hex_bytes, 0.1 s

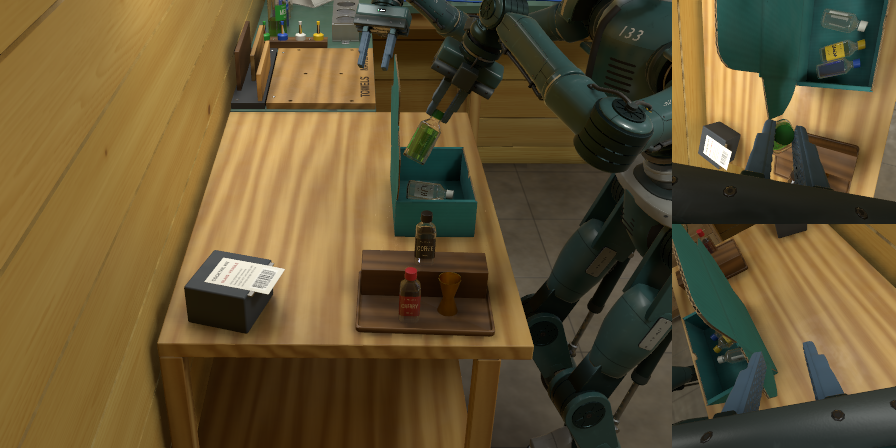R 74 618 1673, -22 74 -63, -95 0 33, 40. L 177 588 1351, -42 89 17, 88 44 -17, 19. Base. Camera 874, 0 52 86, 100 1 0

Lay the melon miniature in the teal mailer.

800800800800800800A2B8A980F8047EF8018ECDF2800800800
